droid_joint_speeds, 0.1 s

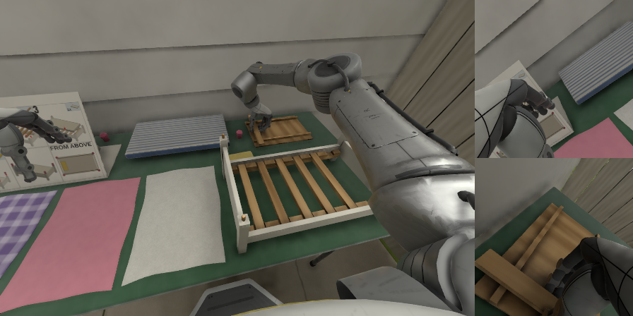R joints 92 35 -104 45 -91 87 -63, 764 -252 24, 0 12 -99, -1 -99 -12, 20, tips 13 18 137, 24 55 133, 6 54 131, -10 52 126. L joints 41 97 -17 121 -95 76 -138, 492 353 232, 0 0 -100, -100 0 0, 104, tips 9 10 133, 25 -112 135, 6 -113 135, -11 -113 131. Torso joints 569. Base. Head -12 46. Camera 134 -15 508, 68 -14 -72, -21 -98 0

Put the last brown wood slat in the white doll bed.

[0.06, 0.04, 0.01, 0.04, 0.01, 0.05, -0.01, 0.95, 0.000, 0.000, 0.000, 0.000, 0.000, 0.000, 0.000, 0.000, 0.000, 0.000, 0.000, 0.000, -0.01, 0.01, 0.00, 0.00, 0.00, -0.01, 0.00, 0.00, 0.000, 0.000, 0.000, 0.000, 0.000, 0.000, 0.000, 0.000, 0.000, 0.000, 0.000, 0.000, 0.001, 0.000, 0.000, 0.00, 0.00, 0.00]
